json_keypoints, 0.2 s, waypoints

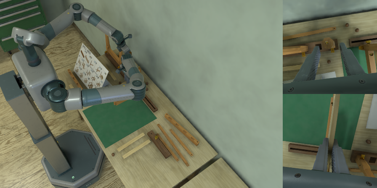R 595 -83 1019, -2 0 -100, 0 100 0, 9. L 724 98 1091, 34 0 -94, -1 -100 0, 48. Base. Camera 5 -1095 2448, 35 49 -80, 83 -56 2
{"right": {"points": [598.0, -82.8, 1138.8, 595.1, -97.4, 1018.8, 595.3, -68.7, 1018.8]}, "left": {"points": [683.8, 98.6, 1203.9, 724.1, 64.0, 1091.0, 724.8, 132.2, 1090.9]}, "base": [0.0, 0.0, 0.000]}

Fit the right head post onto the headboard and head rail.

{"right": {"points": [598.0, -82.8, 1139.3, 595.1, -92.9, 1019.4, 595.2, -72.9, 1019.3]}, "left": {"points": [693.2, 98.9, 1174.5, 734.1, 64.1, 1061.9, 734.8, 132.4, 1061.7]}, "base": [-0.1, 0.2, 0.000]}
